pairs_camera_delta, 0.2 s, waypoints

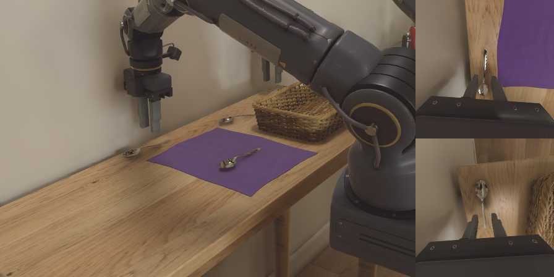R 184 -174 1490, 5 93 37, 76 20 -61, 28. L -129 -31 1159, 1 92 40, 70 28 -65, 28. Base. Camera 452, -5 -93 -37

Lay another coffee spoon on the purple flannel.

R: position x=+0 y=+0 z=+0 | L: position x=+1 y=+18 z=+9 rotation rx=-0.1 ry=-1.1 rz=-0.5 | base forward=+0 left=+0 turn_left=+0.0
